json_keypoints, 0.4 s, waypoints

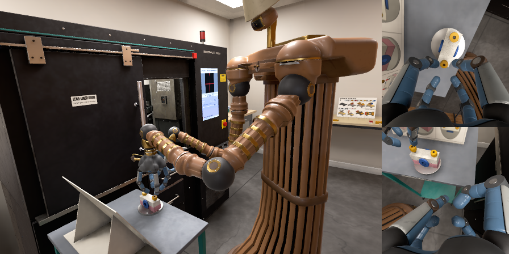R 610 -252 958, 47 53 -70, 20 -84 -50, 14, tips 0 0 179, 35 0 132, 0 34 132, -34 0 132. L 650 -15 986, 0 0 -100, 15 -99 0, 51, tips 0 36 179, 34 0 179, 0 -34 179, -33 0 179. Base. Camera 665 937 1492, -22 -95 -22, -97 23 -5
{"right": {"points": [553.6, -315.2, 1042.6, 606.6, -237.0, 966.6, 613.5, -266.0, 949.5], "thumb": [0.0, 0.0, 178.7], "index": [34.6, 0.2, 132.1], "middle": [0.1, 34.0, 132.0], "ring": [-33.8, 0.2, 132.3]}, "left": {"points": [649.6, -14.8, 1105.7, 654.9, -49.5, 985.6, 644.2, 20.4, 985.8], "thumb": [0.0, 36.3, 179.3], "index": [34.2, 0.0, 179.3], "middle": [-0.3, -34.1, 179.3], "ring": [-33.5, 0.2, 179.3]}, "base": [0.0, 0.0, 0.000]}

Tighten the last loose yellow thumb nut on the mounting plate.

{"right": {"points": [553.4, -315.1, 1042.8, 606.4, -236.8, 966.9, 613.4, -266.0, 949.5], "thumb": [0.0, -0.2, 178.5], "index": [34.7, 0.3, 132.0], "middle": [0.1, 34.2, 132.4], "ring": [-33.9, 0.2, 132.7]}, "left": {"points": [649.2, -14.7, 1104.2, 653.0, -36.4, 984.2, 646.4, 7.2, 984.2], "thumb": [0.0, 23.0, 173.0], "index": [15.1, 0.0, 170.4], "middle": [-0.3, -14.9, 170.4], "ring": [-14.9, 0.2, 170.4]}}
